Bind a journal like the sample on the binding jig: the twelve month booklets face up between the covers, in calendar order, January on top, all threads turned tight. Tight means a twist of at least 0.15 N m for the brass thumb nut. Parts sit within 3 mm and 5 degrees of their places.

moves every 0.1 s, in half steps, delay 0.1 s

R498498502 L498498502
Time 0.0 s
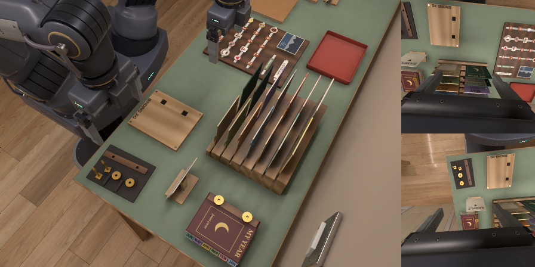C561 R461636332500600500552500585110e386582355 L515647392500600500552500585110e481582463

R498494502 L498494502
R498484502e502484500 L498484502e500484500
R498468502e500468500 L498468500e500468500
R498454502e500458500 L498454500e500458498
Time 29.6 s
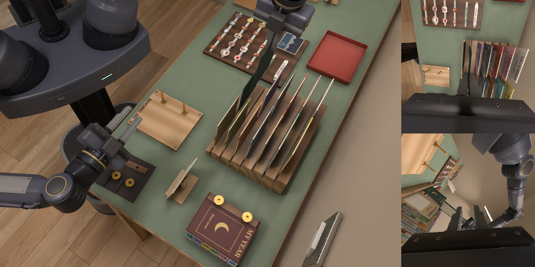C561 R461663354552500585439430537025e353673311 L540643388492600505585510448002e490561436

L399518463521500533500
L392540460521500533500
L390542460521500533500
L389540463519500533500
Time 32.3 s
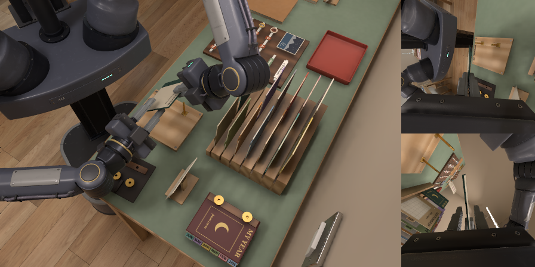C561 R473668364552500585439430537025e364669309 L486660367440571537560570462002e497576407

R498498502500500500475
R498498502
hold
hold
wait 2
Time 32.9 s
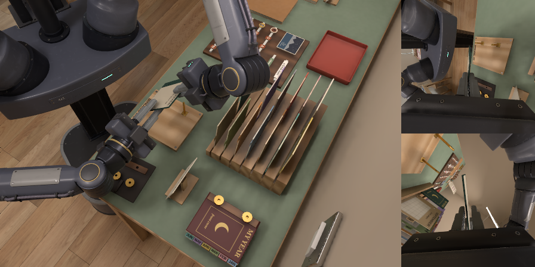C561 R473668364552500585439429537007e364669309 L486659367440571537560570462002e497576407

hold
hold
L500500502500500500516
hold
hold
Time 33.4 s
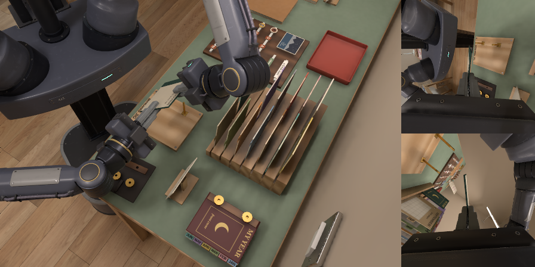C561 R473669364552500585440429537002e364669308 L486659367439570537560571463002e497577407

hold
hold
hold
R494504503 L500494500
R480524514500502502500 L516476489
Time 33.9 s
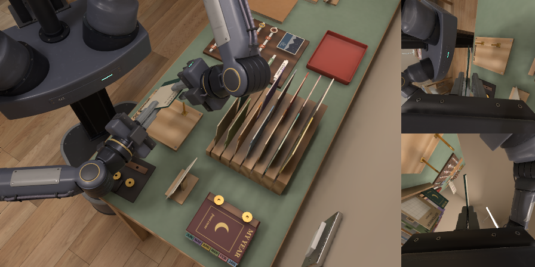C561 R473668364552500586439429537002e364669309 L486660367440571537560571463018e497577407

R464542523501502506500 L539456480499498496500
R467542521507502517500 L566454491493500487500
R482530514512500530500 L582464512488500478500
R494524509513502536500 L592478531482500473500
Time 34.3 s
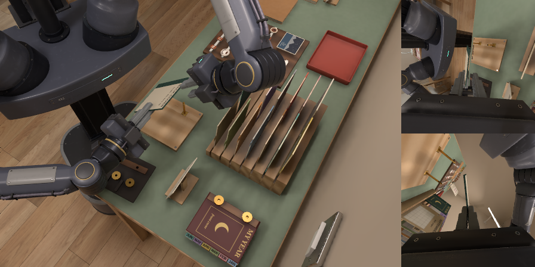C561 R468675367553501585444425536002e359672310 L494653364442574536563568462018e497576408

R495522507514502538500 L594486541479500467500
R495522507516502538500 L592490543479500465500
R493522507516502538500 L592490545479500463500
R493522507516504538500 L592492545479500465500
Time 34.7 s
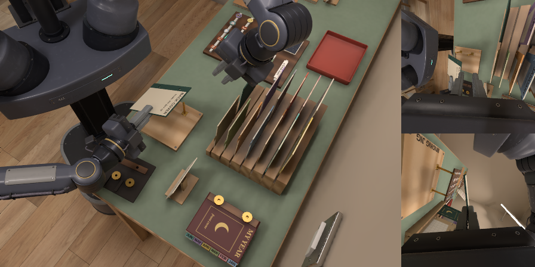C561 R467680368553507585467410528002e359666307 L513649371460589524576547454018e496570418

R493520505515504536500 L592490543479500465500
R495522505515502536500e507484495 L592490541479500465500
R495524507515502536500 L590488541479500465500
R495534507511502526500 L572490535482502471500
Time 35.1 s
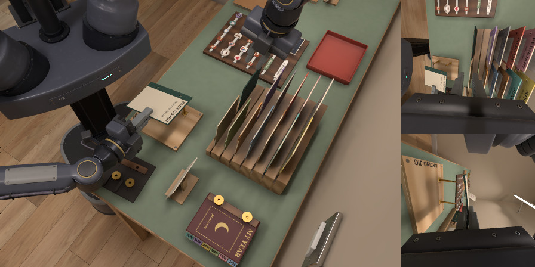C561 R466685369552512584493402518002e360661305 L533648380484598510584519449018e493564430

R494542503505502517500 L556492528488500478500
R496530501 L529494515493500487500
R498512500500500502500
hold
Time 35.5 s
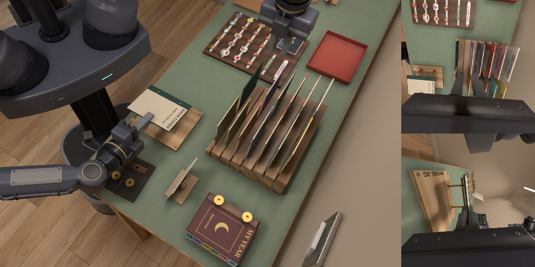C561 R465692370552514584507401512002e361662305 L545646386500600500585500448018e491562436

R498498502
hold
hold
hold
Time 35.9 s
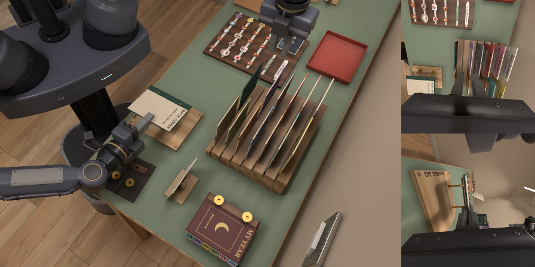C561 R465693370552514584507401512002e361662306 L545646386500600500585500448018e490562436

L496498501
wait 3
R504502509 L520506490
R511504516500498500500 L544512477500500502500
R511504516 L568520464501500504500
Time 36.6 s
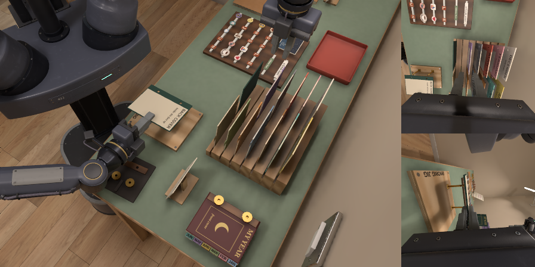C561 R466693371551514585507401512002e362662306 L548647384500600500585500448018e491563435

R508504511 L579522458503500504500
R501506506 L583524455503500504500
R498510502 L581524458
R496514503498498500500 L576532461500500502500
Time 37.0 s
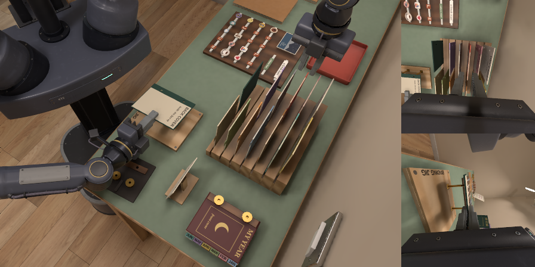C561 R468694373551514585508401512002e365663306 L565652375496600502585504448018e504575423

R498516502496498501500 L564540465
R500518502493500504500 L541554480502500500500
R498522502493502504500 L515560493
R496524503493500504500 L500558502
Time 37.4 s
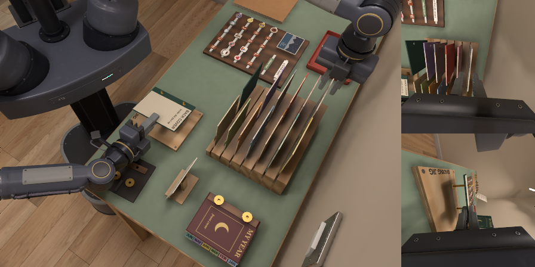C561 R468698373550518585509402516002e366663306 L576662369495600503585506448018e513595412

R496524503493500505500 L496546503
R500524500491500506500 L498526500
R498524500493502504500 L498508500
R498514502
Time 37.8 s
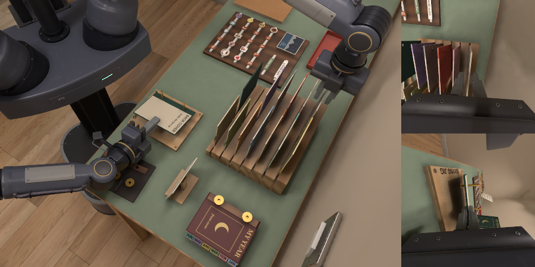C561 R468704373550525583513403521002e368662306 L576670369496600503585505448018e515598411

R498504502498500500500
hold
R498498500500500500528 L496498501498500500482
hold
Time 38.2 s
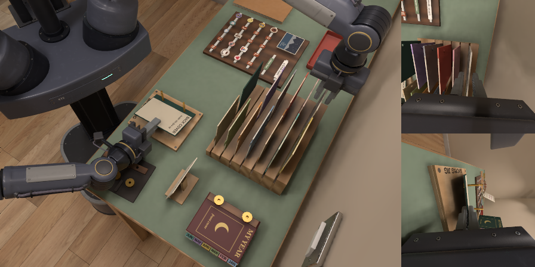C561 R468705373550526583513403523002e368661306 L576670370496600503585505448018e515597411

L498498500500500500500
L498498500
hold
hold
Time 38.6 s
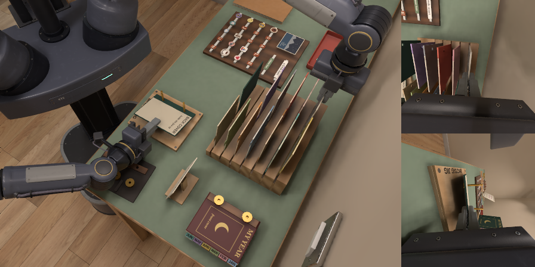C561 R468705373550526583513403522002e368662306 L576670369495600502585505448002e515598411

hold
hold
hold
hold
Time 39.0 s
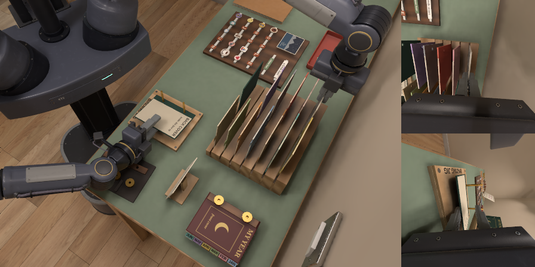C561 R468705373550526583513403522030e368662306 L576670369496600502585505448002e515597411

R496498499 L496492503
R487496484 L493466504497500496500
R477490468500500500496 L489432506496500493500
R471480455499500494500 L487400507494500491500
R472470452498498488500e459496498 L485386509494500489500
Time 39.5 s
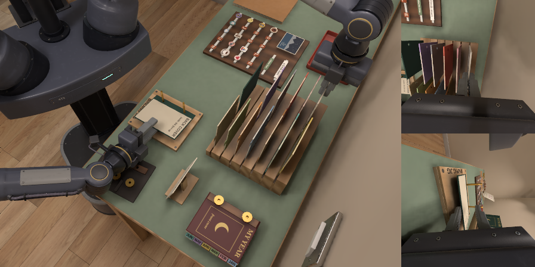C561 R465704369550526583513403522028e365660305 L575662370499600501585501448002e513592414

R481462465494496481500 L483382509494500489500
R492454479493496475500 L480384510494500491500
R496450489492496471500 L456398507497500496500
R498450488494498471500 L429426504503500506500
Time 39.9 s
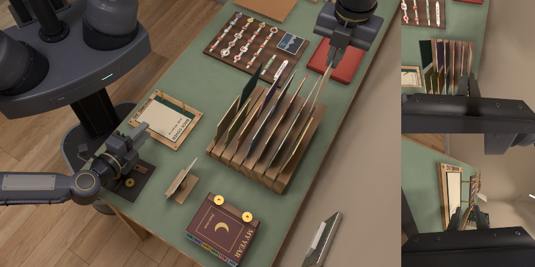C561 R462696362552521583498403526026e358660305 L572638372506600496585493448002e505579419

R497450486495498473500 L404474500511500516500
R498450488493496473500 L389516497515500526500
R498448488492496471500 L381540495518500531500
R496450489495496473500 L383544495518500531500
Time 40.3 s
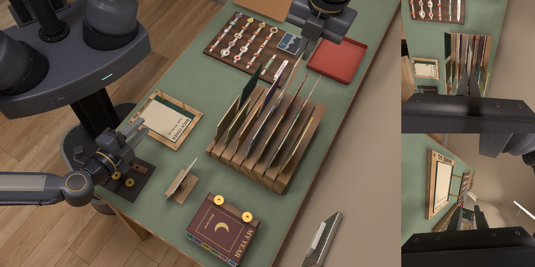C561 R462686359553515583478407531026e354660305 L552635371493600504585508448002e498571422

R496450489495496473500 L380546493518500531500
R496450489493496473500 L383542495518500529500
R496450489492498471500e495518507 L382542493518500531500
R496450489494496471500e495518507 L381542495518500531500
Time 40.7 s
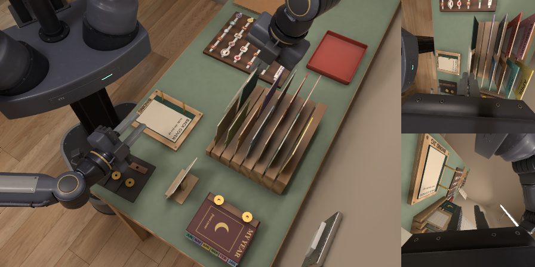C561 R461675357553508584459415534026e352661306 L528644370472595517581532451002e496570420

R496452489495496473500e501512504 L383544495518500531500
R498452488493496475500e502506502 L385540494518500531500
R498464492494498481500e502506502 L387540494518500529500e498518460
R497474496497498486500e502504502 L389538493518500529500
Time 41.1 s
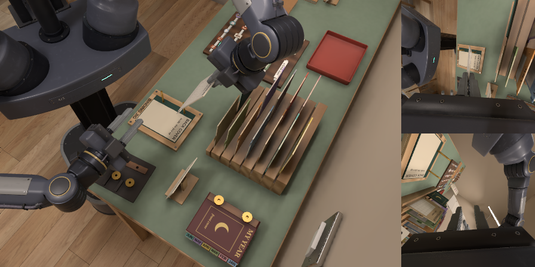C561 R461665354552502585443426537026e352664307 L503653368452583529571556457002e496572414

R498486498500500492500 L409530495515500524500
L432522497510498518500
L461512499504498509500
L486504501503500504500
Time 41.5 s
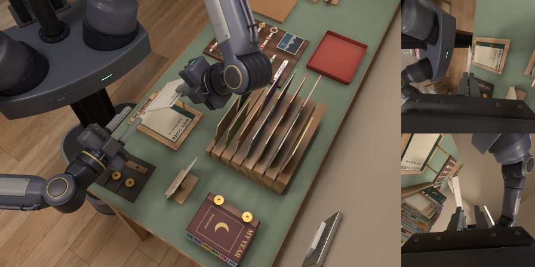C561 R461663353552500585439429537026e352665307 L486659366440571536561570463002e496575407

hold
hold
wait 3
L501498504
hold
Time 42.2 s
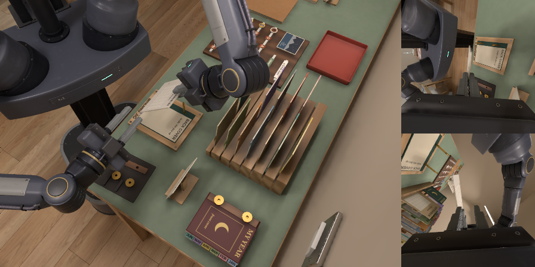C561 R461663353552500585440429537026e352665307 L486659366440571537560571463002e496576406

hold
hold
R517514505
R537528511
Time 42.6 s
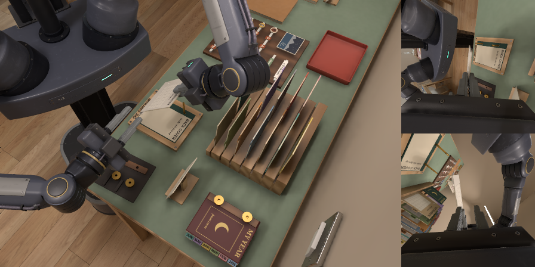C561 R461663353552500585440429537026e352665307 L486659367440571537560571463002e496576407

R546526528
R545518544
R538508548498500500500
R527502542
